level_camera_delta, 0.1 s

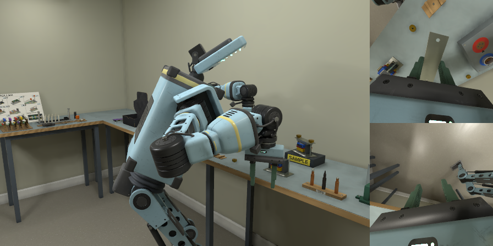R 239 371 864, 0 100 0, -94 0 34, 49. L 344 367 1616, -1 100 0, 26 0 96, 37. Base. Camera 541, 0 20 98, 100 1 0

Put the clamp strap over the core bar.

R500500500 L540500450499528499463 B500500500
